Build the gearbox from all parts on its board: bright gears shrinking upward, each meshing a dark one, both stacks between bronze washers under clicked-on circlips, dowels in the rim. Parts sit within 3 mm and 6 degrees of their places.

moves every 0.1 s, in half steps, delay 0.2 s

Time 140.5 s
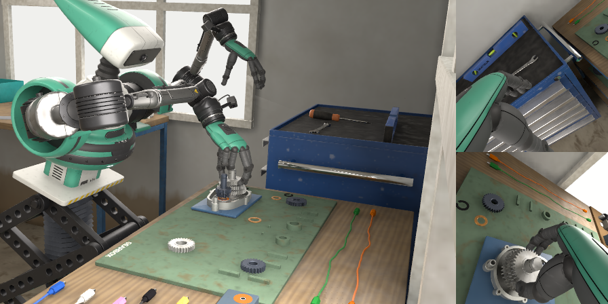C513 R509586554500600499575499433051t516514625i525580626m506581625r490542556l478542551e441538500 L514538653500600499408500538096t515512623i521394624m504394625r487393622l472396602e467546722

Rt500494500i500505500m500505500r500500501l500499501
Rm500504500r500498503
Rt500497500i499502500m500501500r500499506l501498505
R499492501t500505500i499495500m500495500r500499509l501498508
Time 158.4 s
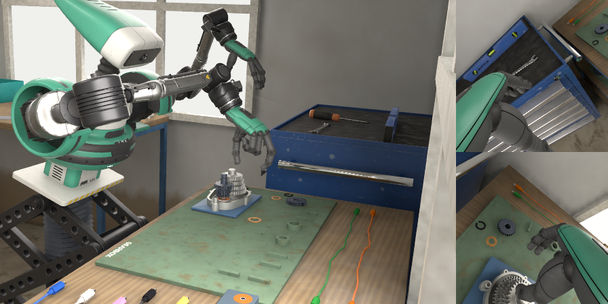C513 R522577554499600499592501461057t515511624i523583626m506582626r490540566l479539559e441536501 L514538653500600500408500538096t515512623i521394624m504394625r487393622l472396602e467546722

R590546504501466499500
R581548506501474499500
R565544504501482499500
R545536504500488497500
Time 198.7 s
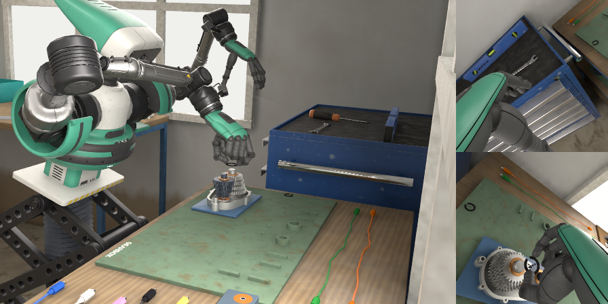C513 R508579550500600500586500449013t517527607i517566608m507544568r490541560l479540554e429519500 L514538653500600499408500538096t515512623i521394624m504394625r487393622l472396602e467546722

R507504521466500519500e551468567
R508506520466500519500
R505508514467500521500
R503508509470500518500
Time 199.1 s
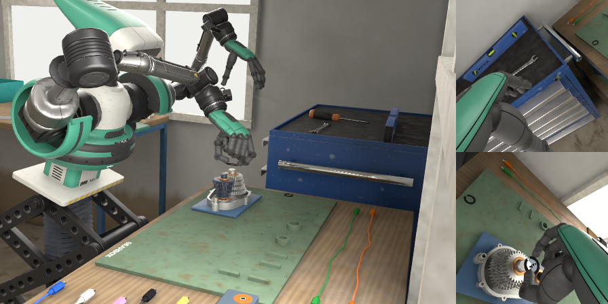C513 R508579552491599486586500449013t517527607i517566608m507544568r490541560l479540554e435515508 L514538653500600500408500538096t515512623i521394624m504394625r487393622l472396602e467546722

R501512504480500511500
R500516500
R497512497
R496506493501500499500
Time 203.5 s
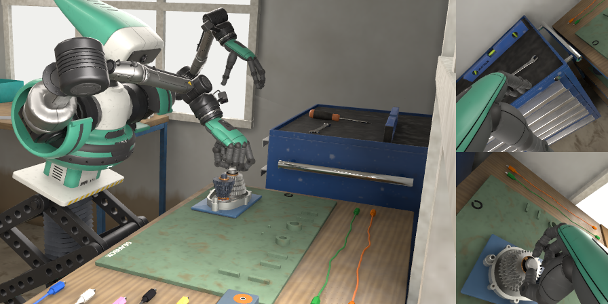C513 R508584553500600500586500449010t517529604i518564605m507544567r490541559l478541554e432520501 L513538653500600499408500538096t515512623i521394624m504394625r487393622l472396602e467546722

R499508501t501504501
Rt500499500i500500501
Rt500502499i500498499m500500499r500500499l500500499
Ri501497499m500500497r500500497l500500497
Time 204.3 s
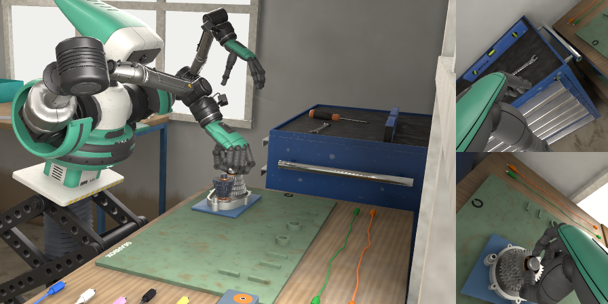C513 R509585553501600500586499449013t517527606i518566607m507544572r490540563l479539557e432520502 L513538653500600499408500538096t515512623i521394624m504394625r487393622l472396602e467546722

R500504500
R499500499m500500497r500501498l500501498
R499496499
R500496500
R500496500r500502499
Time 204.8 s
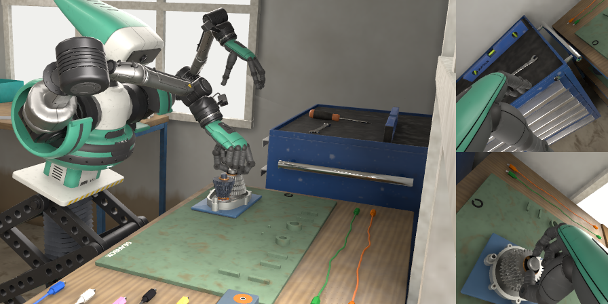C513 R508585553500600500586500449013t517527606i517566607m507544568r490540560l478540554e432520502 L513538653500600499408500538096t515512623i521394624m504394625r487393622l472396602e467546722

Rt500503499
Ri501497499
Rt500502499i500497499
R500496500t500501500i500499500
Rt500499500i500501500r500499500
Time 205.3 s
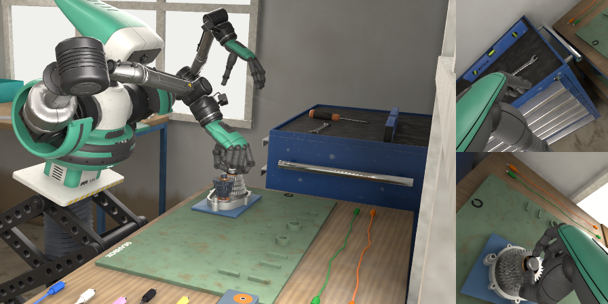C513 R508585553500600500586500449012t517527607i518566608m507544566r490542559l479541553e432520502 L514538653500600499408500538096t515512623i521394624m504394625r487393622l472396602e467546722

R500496500t500498500i500502500
Rt500497500i500504500m500500501r500499501l500500501
Rt499496500i499505500m500500504r500499504l500500502
Rm500500506r500499504l500500503
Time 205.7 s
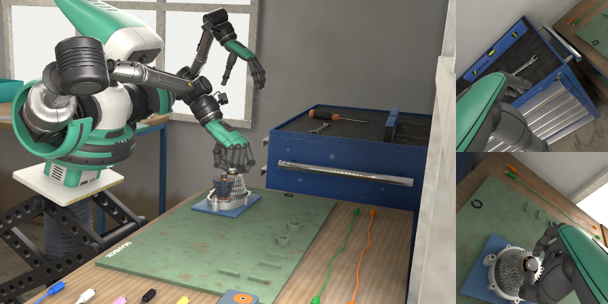C513 R509584553500600500586500449015t517526607i517567608m507544566r490541559l479541553e431520502 L514538653500600499408500538096t515512623i521394624m504394625r487393622l472396602e467546722

Rm500500505r500500504l500500503
R499498501t500501500i500499500m500500503r500500502
R500486500t500501500i500499500m499500502r500500502l500500502
R504474501r500500502
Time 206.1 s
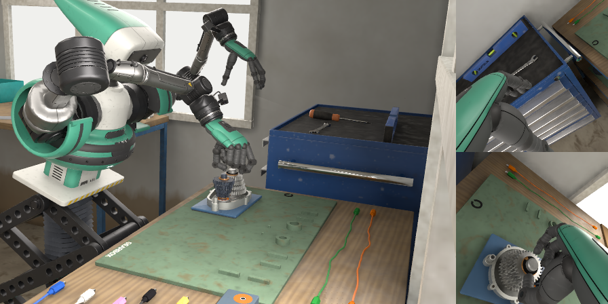C513 R509584553500600500586500449020t516522607i517571608m507544572r490540564l478540557e432520502 L514538653500600499408500538096t515512623i521394624m504394625r487393622l472396602e467546722

R515474507500498500500m500500501
R529484516500496500500l501499501
R548504526500492500500
R563520534500488500500e547508535
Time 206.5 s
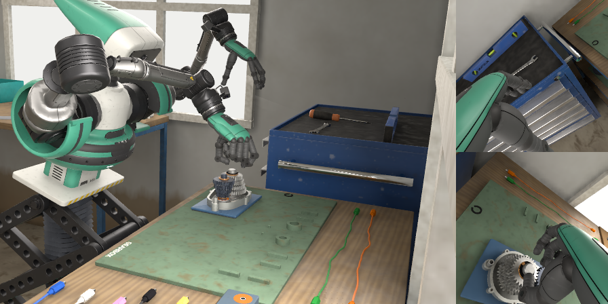C513 R511580554500600500587500450018t516523607i517570608m506543574r490540566l478540558e432519502 L513538653500600499408500538096t515512623i521394624m504394625r487393622l472396602e467546722

R576534538500484500500e556516541
R581542541500482500500e559524543
R583548543501480499500
R583548543501480499500
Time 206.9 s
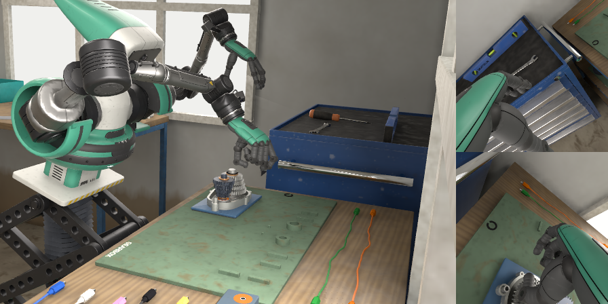C513 R524584561499600500591500458018t516524607i517570608m506543574r490540566l479539559e441520509 L514538653500600500408500538096t515512623i521394624m504394625r487393622l472396602e467546722

R577542540500484497500
R569532534500488497500
R553520526500490497500
R536510518
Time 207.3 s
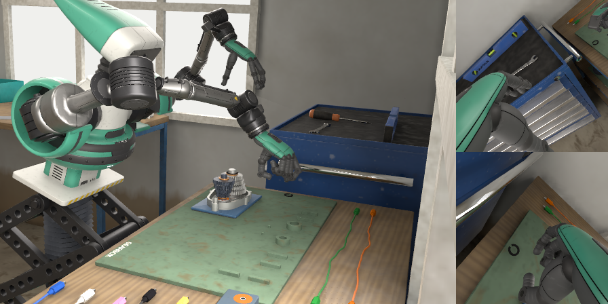C513 R540594569499600500595501470018t516524607i517570608m506543574r490540566l479539559e453528519 L514538653500600500408500538096t515512623i521394624m504394625r487393622l472396602e467546722

R518502510
R506500503
hold
hold
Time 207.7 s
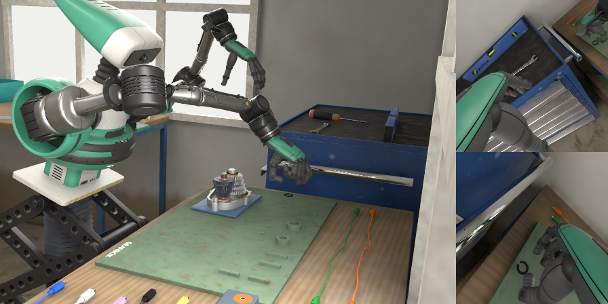C513 R547596572500600500596500473018t516524607i517570608m506543574r490540566l479539559e458533525 L514538653500600500408500538096t515512623i521394624m504394625r487393622l472396602e467546722

R501518499e503504503
R501536499e506512503
R500542500e503512500
R500534500t501503500i501497500
R500520500t501505500i501495500
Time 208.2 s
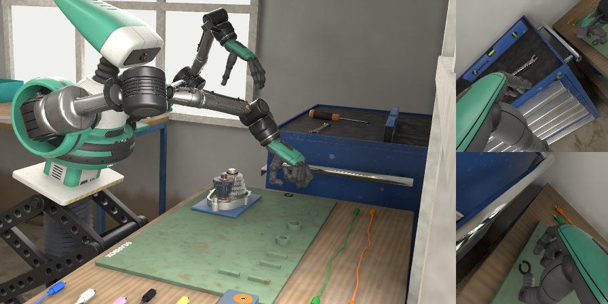C513 R547599572500600500596500473018t516524607i517570608m506543574r490540566l479539559e458534525 L514538653500600499408500538096t515512623i521394624m504394625r487393622l472396602e468547722

R500510500i501495500
Ri500495500
R499504499i500496501
Rt500502500i500496501
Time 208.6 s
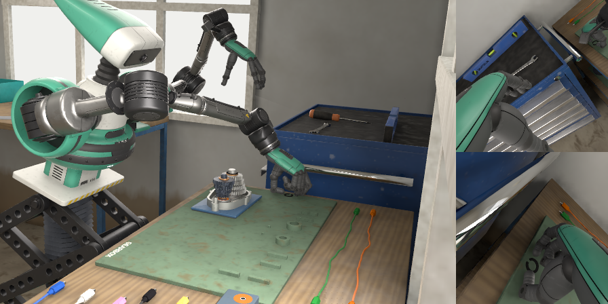C513 R547604572500600500596500473012t517527607i518566607m506543574r490540566l479539559e459536525 L514538653500600499408500538096t515512623i521394624m504394625r487393622l472396602e467546722

Rt500503500i500496501
Rt500500499i500499499
Rt500503498i500497498m500500497r500500498l500500498
Rr500500497
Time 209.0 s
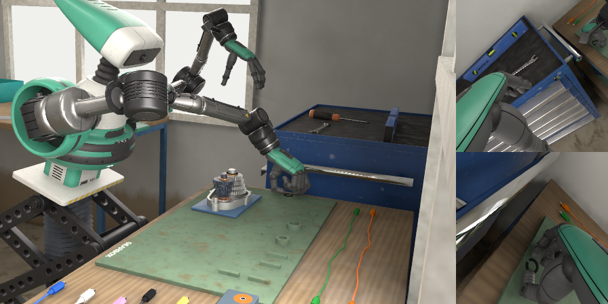C513 R547603572501600500596499473010t517528607i518563608m506543574r490540566l479539559e459536525 L513538653500600499408500538096t515512623i521394624m504394625r487393622l472396602e468546722

R499496499t500504499i500496499m500500497l500500497
R500488500i501495499m500500497r500500497
R500480500t500502499i501496499m500500497r500500497l500501498
R497474497t500501499m500500497r500500497l500501498
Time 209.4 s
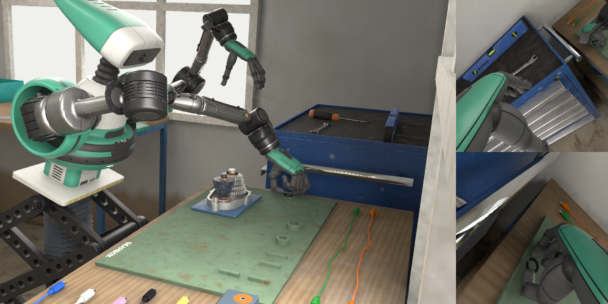C513 R547603572500600500596500473009t517529607i518563608m507544571r490540563l479540556e459536525 L514538653500600499408500538096t515512623i521394624m504394625r487393622l472396602e467547722

R489466491i500497499r499501498
R478460483500502500500
R460454470500504500500r500501500e470466463
R446450455500508500500e453458451
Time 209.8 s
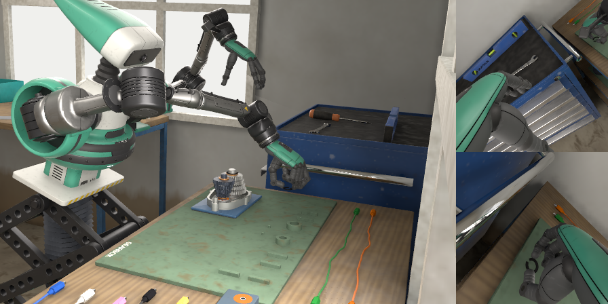C513 R546598571500600500596500473009t518529607i518563608m507544567r490541560l478541554e458534524 L514538653500600499408500538096t515512623i521394624m504394625r487393622l472396602e467546722

R433448445500512500500e444458445
R425454442500514503500e439466442
R423456441500516503500t500502499i501496498e435470444
R422460439499516501500e432476446
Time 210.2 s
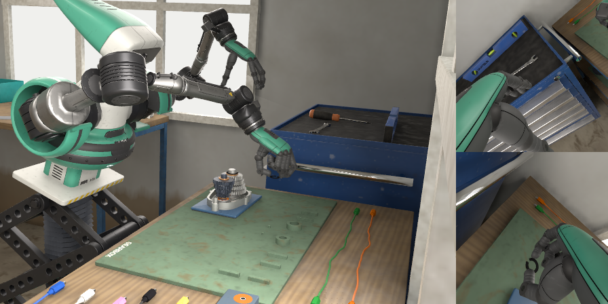C513 R534588562501600500594499466009t518529607i518563608m507544567r490541560l478541554e449526515 L514538653500600499408500538096t515512623i521394624m504394625r487393622l472396602e468547722

R419466436499518501500t500503498r500500499e427480448
R419472436500516503500i501495498m500501498l500500499e425486451
R426480441500514503500r500501498
R436490448500512503500l500501499
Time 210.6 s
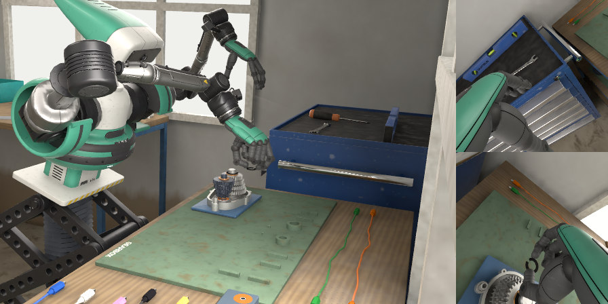C513 R518580550501600500590499456009t518529607i518563608m507544567r490541560l478541554e435521503 L514538653500600499408500538096t515512623i521394624m504394625r487393622l472396602e468547722

R451496461499508501500m500500499
R465502472
R480502486499502501500t499502499i500496498
Rt499501499i500497498m500500501l501499500
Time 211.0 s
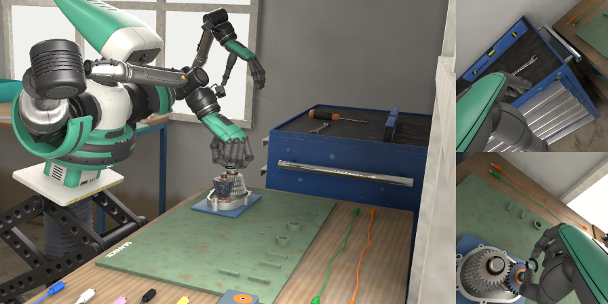C513 R506578540501600500586499450010t518529607i518563608m507544565r490542558l478541553e422521495 L514538653500600499408500538096t515512623i521394624m504394625r487393622l472396602e467546722

R500500500m500500502r500499501l501499501
Rr500499502
Rm500500502l500500501
hold
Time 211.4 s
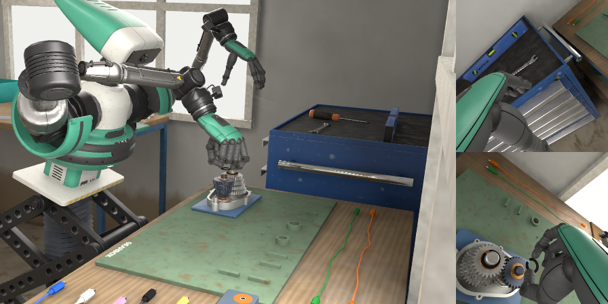C513 R505579539500600500586500449010t517529607i518563608m507544566r490542559l479541553e420522494 L514538653500600499408500538096t515512623i521394624m504394625r487393622l472396602e467546722

R499500504493500504500
R500502511483500511500
R500504517471500516500e546466545
R500506517467500518500
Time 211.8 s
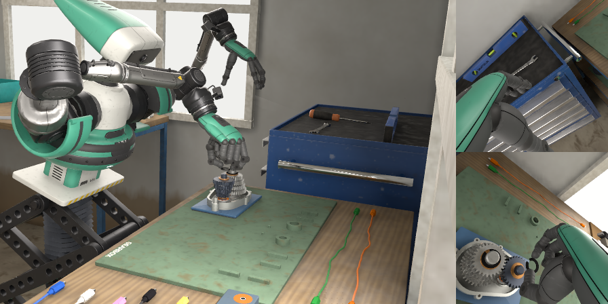C513 R504579539498600497586500449010t517529607i518563608m507544568r490541560l479541554e421521494 L513538653500600500408500538096t515512623i521394624m504394625r487393622l472396602e467546722

R498508516466500519500
R500510511467500518500
R500512506474500514500
R501516501486500508500
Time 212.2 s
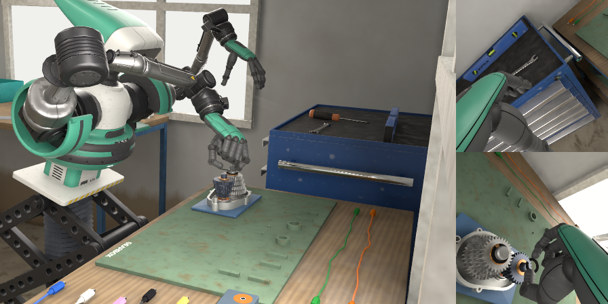C513 R504580542485596475586500449010t517529607i518563608m507544568r490541560l479541554e431515504 L514538653500600500408500538096t515512623i521394624m504394625r487393622l472396602e467546722

R499514499
R496510496
R496504493506500497500
R497502494513500493500
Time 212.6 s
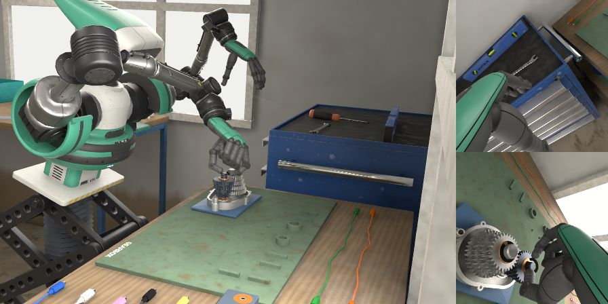C513 R504583542480592466586499449010t517529607i518563608m507544568r490541560l479541554e436515510 L514538653500600500408500538096t515512623i521394624m504394625r487393622l472396602e467546722

R497500494521500488500e468508467
R496500496529500484500
R496502496531500481500
R497504497533500479500
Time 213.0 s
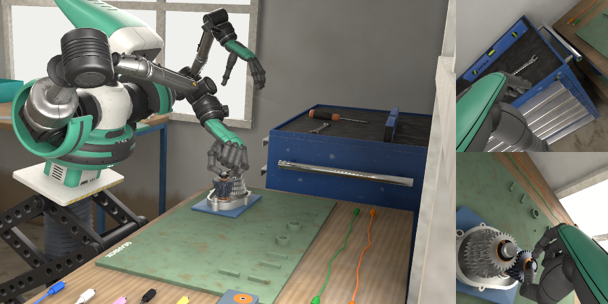C513 R503583541486596476586500449010t517529607i518563607m507544568r490541560l479541554e433516505 L514538653500600499408500538096t515512623i521394624m504394625r487393622l472396602e467546722

R499504499529500484500t500501499i500498499
R500504500520500489500t500499500i500500501
R501504501511500495500i500501500
R501502501506500497500t500498500i500502500
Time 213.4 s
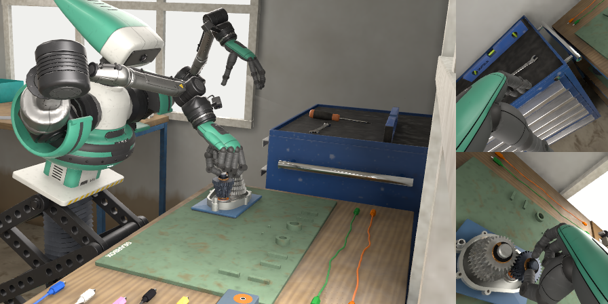C513 R504584541498600496586499449010t518529607i518563607m507544568r490541560l479541554e424521496 L514538653500600499408500538096t515512623i521394624m504394625r487393622l472396602e467547722

Rt499497500i499505500m500500502r500500502l500500502
Rm500499504r500499503l500499502
Rm500499504r500499504l501498503
R499496499m500500504l501499503
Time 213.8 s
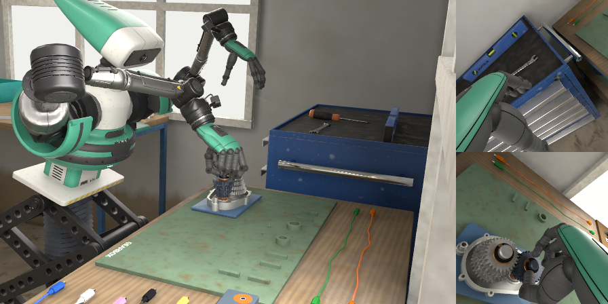C513 R504585542500600500586500449014t517526607i517567608m507544569r490541561l478540555e422523494 L514538653500600499408500538096t515512623i521394624m504394625r487393622l472396602e467546722

R497490497r500500502l500500502
R496488499t501505500i501495500r500500502l500500502
R497490500
Ri501495500
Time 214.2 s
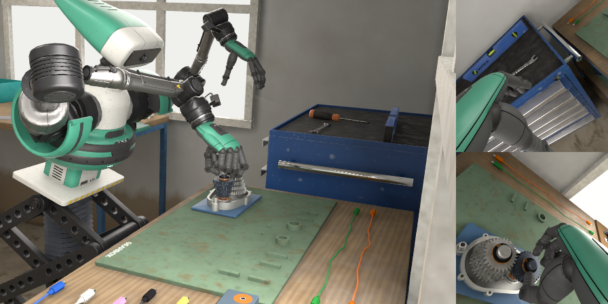C513 R504584541500600500586500449015t517526607i517568608m507544574r491540565l479539558e422523494 L514538653500600499408500538096t515512623i521394624m504394625r487393622l472396602e467546722

Rt500502500i500496500
R500506500e500494503
R500514500t500502500
R500518500t500499499i500498499
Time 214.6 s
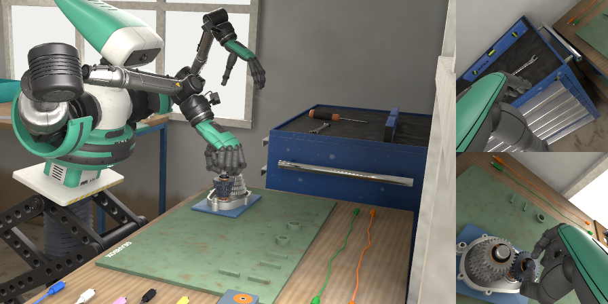C513 R503583542500600500586500449007t517531607i518561608m507544574r491540566l479539559e421523494 L514538653500600499408500538096t515512623i521394624m504394625r487393622l472396602e467546722

R500520500t501501498i501497498m500500498r499500498l500501498
R500524500i501497499m500500497r500500497
R497530500m500500497r500500497l501500497
R497534500i500498501m500500497r500500497l501500498
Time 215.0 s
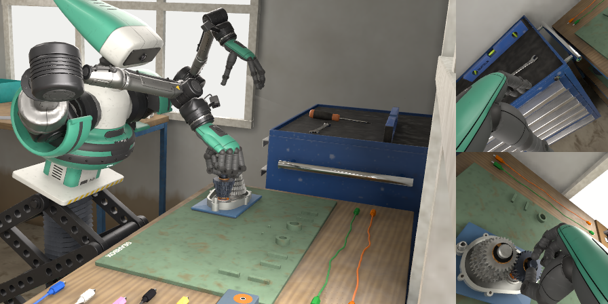C513 R504585542501600500586499449004t517532604i519559605m507544572r490540565l479539558e422522494 L513538653500600499408500538096t515512623i521394624m504394625r487393622l472396602e468547722

R497540500m500500497r500500497l500500498
R499542499
R499542499m500500497r500501498l500501498
R499536499
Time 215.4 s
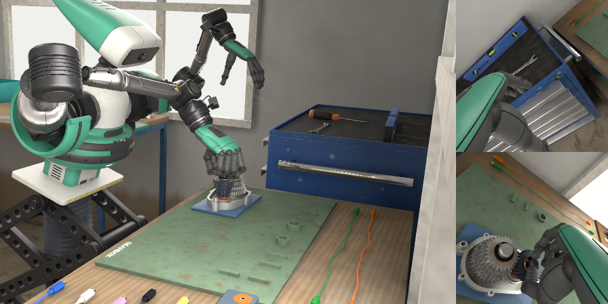C513 R504586542503600500586497449004t517533603i519560604m507544569r490540561l479540555e422523494 L513538654500600499408501538096t515512623i521394624m504394625r487393622l472396602e468547722

R499524499
R499510499
R499498499
R499492499t500500501i500499501
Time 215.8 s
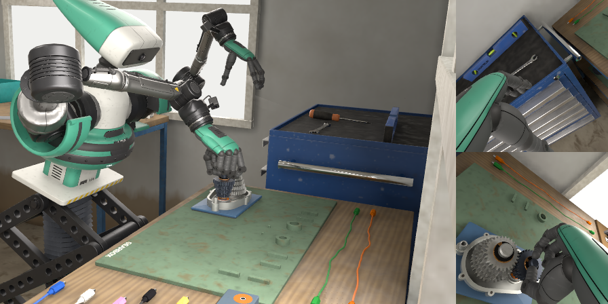C513 R504585542502600500586498449004t517533603i519560605m507544566r490541560l479541554e422523494 L513538653500600499408500538096t515512623i521394624m504394625r487393622l472396602e468547722

R499492501t500501498i500501498
Rt499499499i500502498
R500498500t500498500i500503499
R500504500t500497500i500503500e500494503
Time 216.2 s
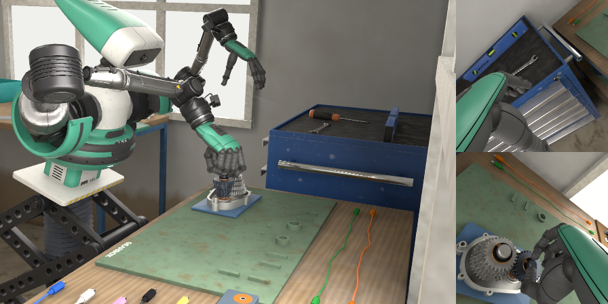C513 R503584542500600500586500449004t517532603i519560604m507544566r490541560l479541554e422523494 L514538653500600499408500538096t515512623i521394624m504394625r487393622l472396602e467546722

R500508500t500493502i499507502m500500503r500500502l500500502
R500510500t500503502i499499503m500500508r500499507l500498506
R499510499t500503502i499498503
hold
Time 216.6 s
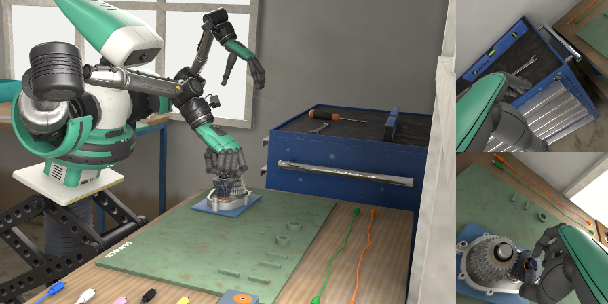C513 R504585542500600500586500449012t517527605i518565606m507544568r490541561l479540555e422522494 L514538653500600499408500538096t515512623i521394624m504394625r487393622l472396602e468546722

Rt500499500i500499500
Rt500501499i500497499m500500499r500500498l500501499
Rm500500497r500500497l501500497
Rt501503499l501500497
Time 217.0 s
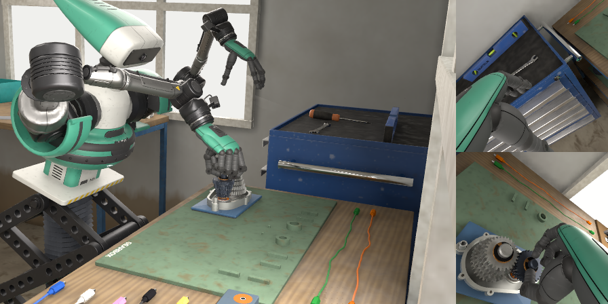C513 R504585542501600500586499449009t517529606i518563607m507544574r490540566l478539560e422523494 L513538653500600499408500538096t515512623i521394624m504394625r487393622l472396602e468547722

Rm500500497r500500497l501500497
Rm500500497r500500497
hold
R500504500m500500497r499501498l500501498
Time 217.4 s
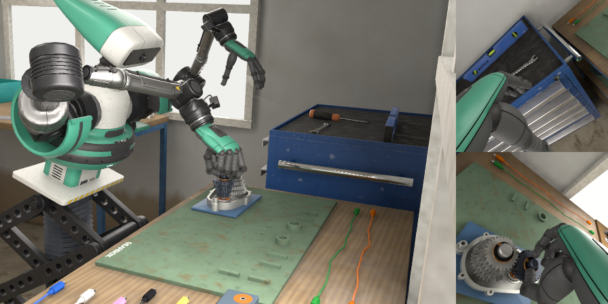C513 R504585542501600500586499449009t517530606i518564607m507544570r491540562l479539556e422523494 L513538653500600499408500538096t515512623i521394624m504394625r487393622l472396602e468547722

R500500500
R500498500
Rr500501499
hold
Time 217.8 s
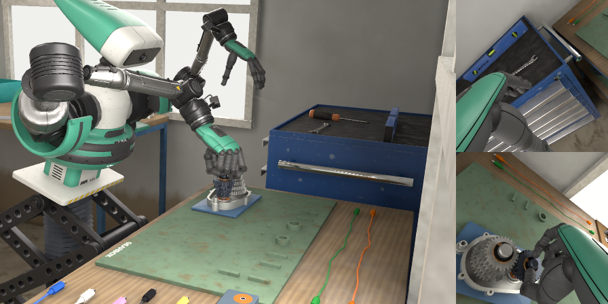C513 R504585542500600500586499449009t517530606i518564608m507544567r490541560l479540554e422523494 L514538653500600499408500538096t515512623i521394624m504394625r487393622l472396602e468547722

hold
R499498499t500501499
R500496500t500501500i500499500
Rt500499500i500501500
Ri500502500
Rt500498500i500503500
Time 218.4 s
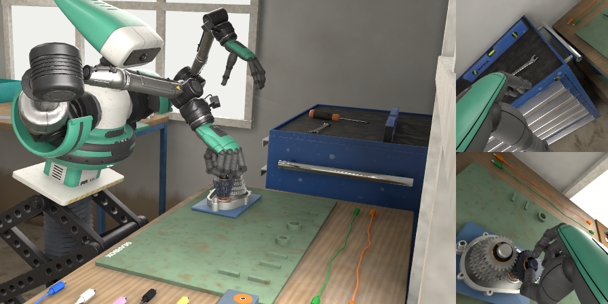C513 R504585541500600500586500449009t517530607i518563608m507544567r490541559l479540554e422523494 L514538653500600499408500538096t515512623i521394624m504394625r487393622l472396602e468547722

R497496500t500497500i500503500
R497484500t500495501i499504500
R497470500t500496500
R492454500t500498498
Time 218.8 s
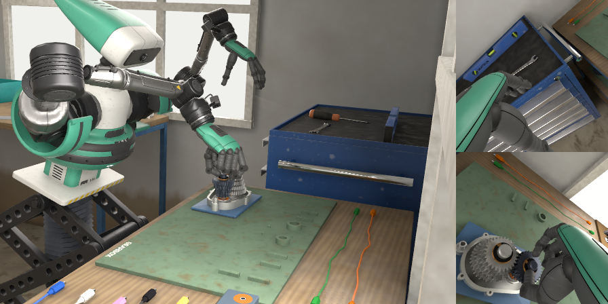C513 R504585541500600500586500449013t517527607i518566608m507544567r490541559l479540554e422523494 L514538653500600499408500538096t515512623i521394624m504394625r487393622l472396602e468547722

R482446498t500499497
R459446492t500501499m500500503r500500502l500500502e456486492
R441446488m500500505l500499504e445502481
R432448487m500500506e445516475
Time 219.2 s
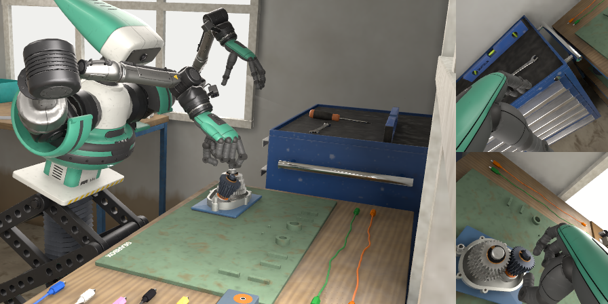C513 R502577541501600500586499449018t517524606i517569608m507544567r490541559l479540554e419521494 L514538653500600499408500538096t515512623i521394624m504394625r487393622l472396602e468547722

R438452488r500500502e457526475
R455462491m499500502l500500502e472522483
R472472494m499500501r500500502e485514490
R487484498m500500501r500500502
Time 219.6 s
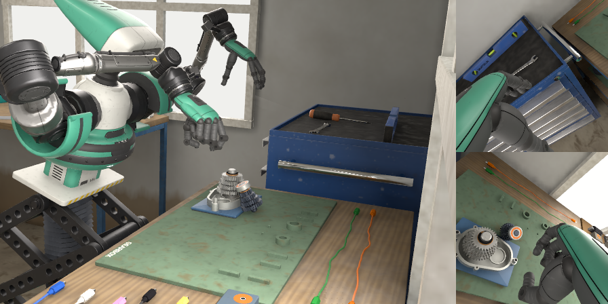C513 R490566539501600500586499449017t517525606i517569608m507544573r490541562l478539558e408523489 L513538653500600499408500538096t515512623i521394624m504394625r487393622l472396602e467546722

Rr500500502
hold
R500500500r500499501
Rr500499501
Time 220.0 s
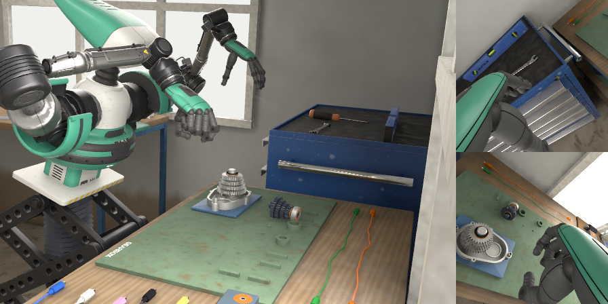C513 R486562538500600500586500449017t517525606i517569608m506544574r490541564l478539559e406525488 L514538653500600499408500538096t515512623i521394624m504394625r487393622l472396602e468547722

hold
Rt500500501i500500501
Rt501496507i499506509
Rt502484516i498519516
Rt499472516i498530514
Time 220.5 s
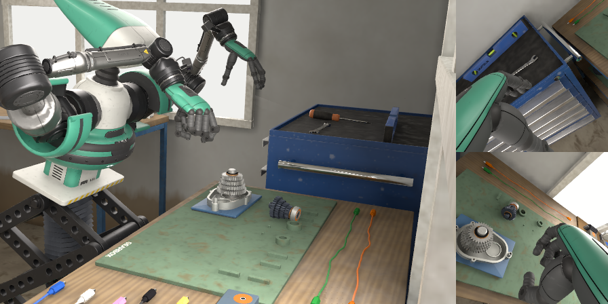C513 R486562538500600500586500449017t517525607i517570609m506544574r490540566l478539559e406525488 L514538653500600499408500538096t515512623i521394624m504394625r487393622l472396602e468547722

Rt499470508i500524506
Rt498480501i501514499
Rt498490498
Ri500503499
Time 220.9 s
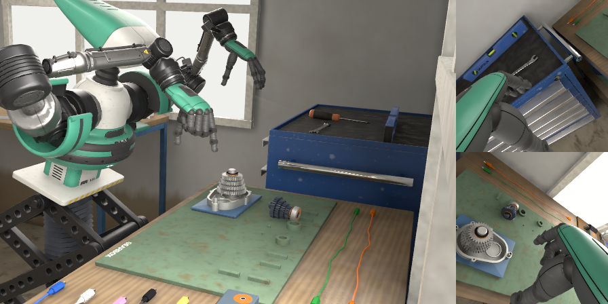C513 R486563538500600500586500449064t517494624i515602625m506544574r490540566l478539559e406525488 L514538653500600499408500538096t515512623i521394624m504394625r487393622l472396602e468547722

hold
R504502499499496499500t500506501i500495501
R520508498496488499500t500512502i500489502
R535516496493478498500t500513502i500488501
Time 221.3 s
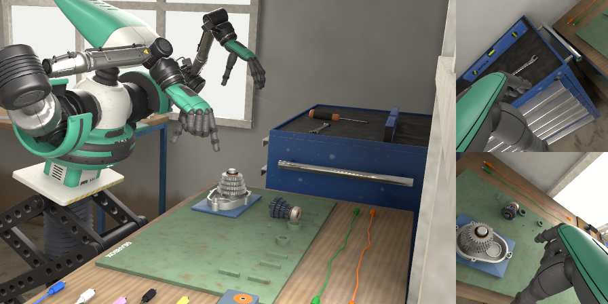C513 R486563538500600500586500449072t515488623i515605624m506544574r490540566l478539559e406525488 L514538653500600499408500538096t515512623i521394624m504394625r487393622l472396602e468547722

R547522497490464498500t500509501i500488500
R551526495489454497500t500505500
R554526495487446496500t500504500e506522492
R552526494486442494500i499500500e504522493
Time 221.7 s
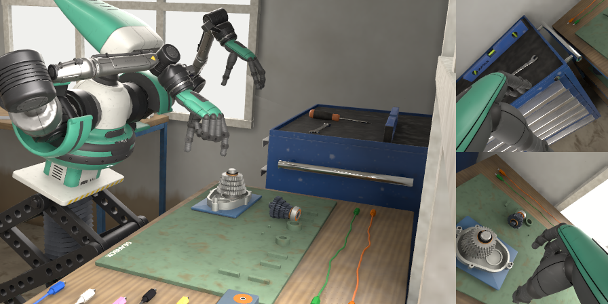C513 R493566537501600495594497467049t515502625i515588626m506544574r490540566l478539559e408527488 L514538653500600499408500538096t515512623i521394624m504394625r487393622l472396602e468547722

R551524495485440493500t500499500i500494500m500500499l501500500e504522493
R550524494483440494500t500497499i500499500m499500500
R548522495483438494500t500501499
R547524497486438494500m500500501
